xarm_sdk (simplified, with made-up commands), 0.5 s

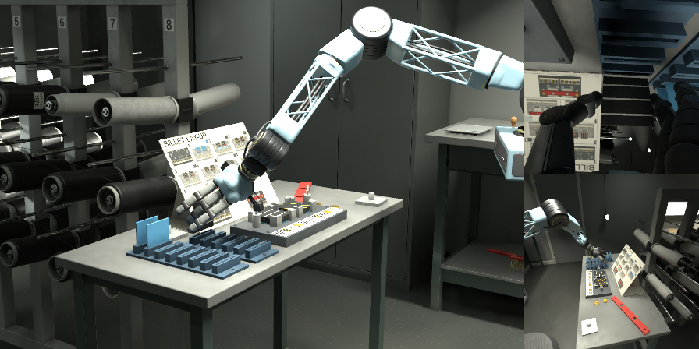R 949 149 940, 65 -28 -71, 39 92 0, 79, tips 0 -26 175, 30 107 170, 0 76 182, -30 107 170. Base. Camera 391 2116 1509, 20 -95 -22, -98 -20 0
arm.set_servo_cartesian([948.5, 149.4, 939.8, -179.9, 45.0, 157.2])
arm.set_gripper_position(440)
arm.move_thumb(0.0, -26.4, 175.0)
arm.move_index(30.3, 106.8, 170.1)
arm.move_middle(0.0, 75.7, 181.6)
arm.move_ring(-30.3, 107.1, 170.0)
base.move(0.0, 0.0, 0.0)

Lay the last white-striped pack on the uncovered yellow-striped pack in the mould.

arm.set_servo_cartesian([885.5, 78.4, 1010.1, -179.9, 27.5, 130.7])
arm.set_gripper_position(357)
arm.move_thumb(0.0, -16.0, 171.6)
arm.move_index(30.3, 107.9, 169.5)
arm.move_middle(0.0, 59.8, 184.4)
arm.move_ring(-30.3, 107.9, 169.5)
